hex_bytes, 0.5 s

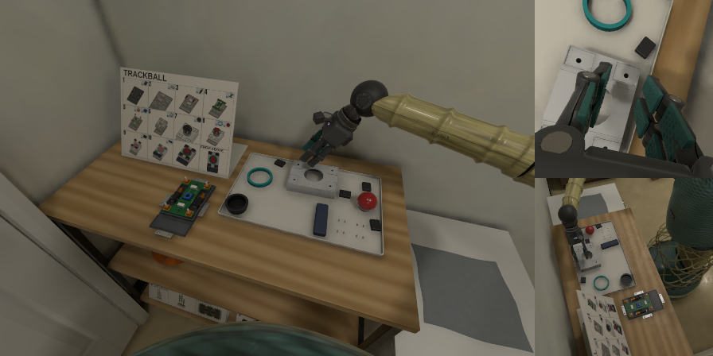R 134 484 597, -50 86 13, 24 -1 97, 40. Base. Camera 1375, 0 70 71, 100 0 0

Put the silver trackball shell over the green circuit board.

7558557DF7F37FD826A59800800800
